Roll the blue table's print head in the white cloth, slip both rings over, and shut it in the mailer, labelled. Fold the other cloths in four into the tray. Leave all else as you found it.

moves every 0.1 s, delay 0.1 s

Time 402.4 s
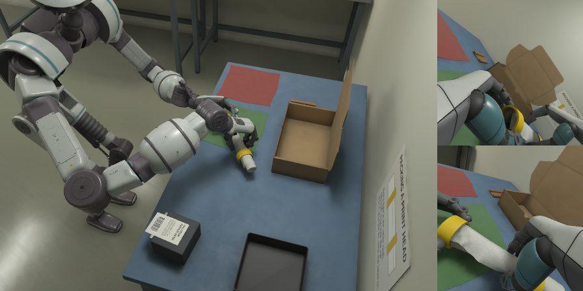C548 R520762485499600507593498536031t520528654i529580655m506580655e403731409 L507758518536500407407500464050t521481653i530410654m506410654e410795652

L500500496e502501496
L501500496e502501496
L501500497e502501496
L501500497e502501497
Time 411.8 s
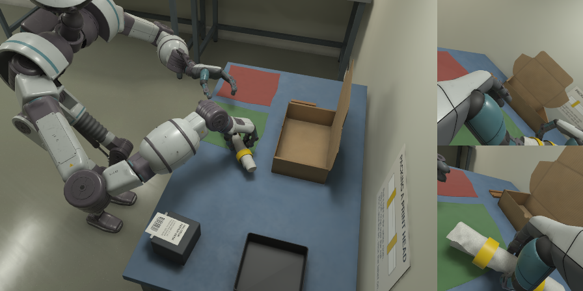C548 R520762485500600507593498536031t520528654i529580655m506580655e403731409 L504742545534528410406500465083t521494653i530390655m505391655e425760688

L514484524509501503500e514452525
L514484525509501503500e512451524
L514483525510501503500
L513484524510501503500
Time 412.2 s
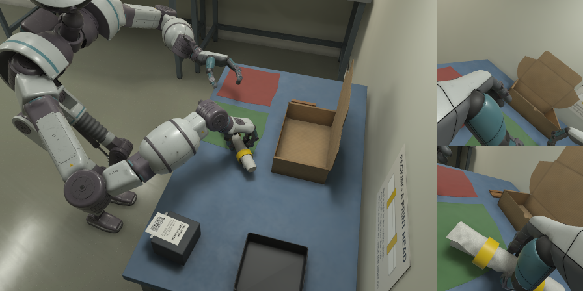C548 R520762485499600507593498536031t520528654i529580655m506580655e403731409 L509737555531541414406500466083t521494653i530390655m505390655e429742697

L513483524510501503500
L513484524509501504500
L514484524509501504500
L514484523509501503500
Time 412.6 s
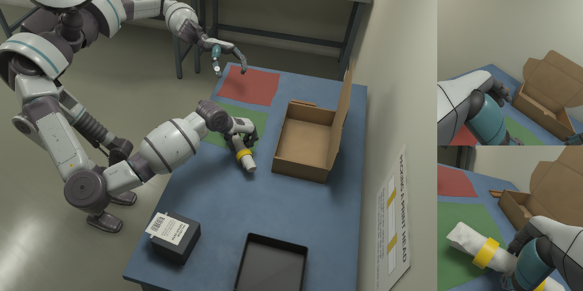C548 R520762485500600507593498536031t520528654i529580655m506580655e403731409 L515731565528553420406500467083t521494653i530390655m505390655e430727703

L513485522509502503500
L512486521508501503500
L509489516507501502500
L506492511505500501500
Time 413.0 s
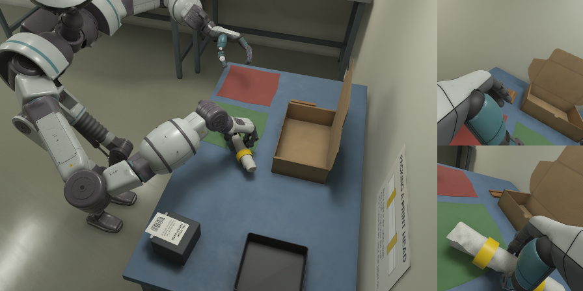C548 R520762485500600507593498536031t520528654i529580655m506580655e403731409 L519726573524563426405500469083t521494653i530390655m505390655e430718706

hold
hold
hold
hold
R500495501500501500500 L500500501
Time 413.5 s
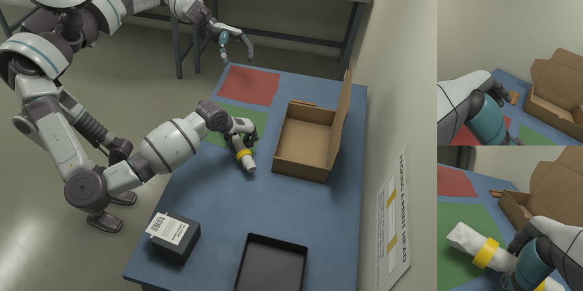C548 R520762485500600507593498536031t520528654i529580655m506580655e403731409 L520725574524564427405500469083t521494653i530390655m505390655e431717706

R501490501500502500500
R503482502499505499500
R505477503498507498500
R507474504498508498500
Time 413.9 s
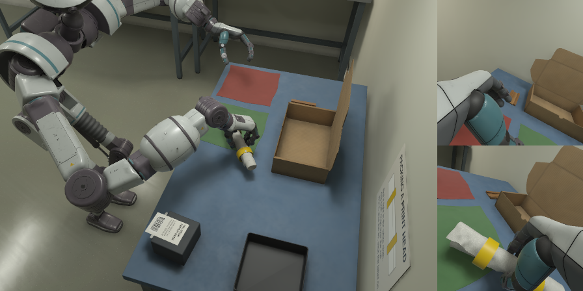C548 R521756486501600506595497530031t520528654i529580655m506580655e405729409 L520725575524564427405500469083t521494653i530390655m505390655e430717706

R509475505498509499500e514487505
R513477506499510499500e517488508
R517481507499510499500e519490511
R520486507499510499500e521492514
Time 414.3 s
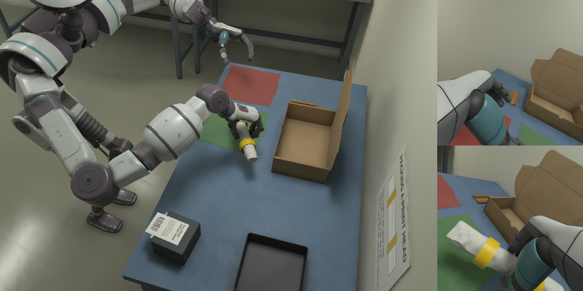C548 R526748488503600504598497517031t520528654i529580655m506580655e411725413 L520725575524564427405500469083t521494653i530390655m505390655e430717706

R522488507500511500500
R522489507500511500500
R522488507500511500500
R522489508499511499500
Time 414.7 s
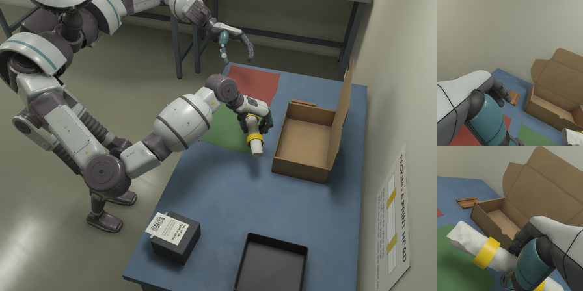C548 R535744490503600504600497503031t520528654i529580655m506580655e420723419 L520725575524564427405500469083t521494653i530390655m505390655e430717706

R522489507499511499500
R523490506499510499500
R524492504500508499500
R526495502500506500500
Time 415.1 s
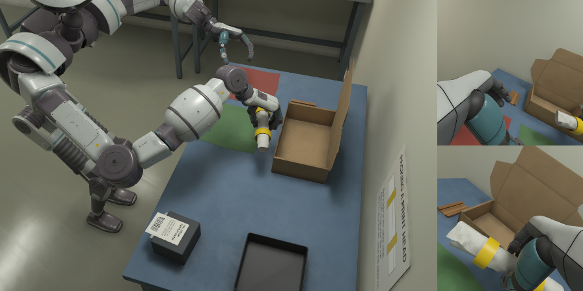C548 R544741493504600503599497489031t520528654i529580655m506580655e428720427 L520725575524564427405500469083t521494653i530390655m505390655e430717706

R528497500499505500500e517491517
R528498500499504499500e516491517 Le500496501
R528499500499503499500e515493517
R528498499500503499500e515494518 L499499500
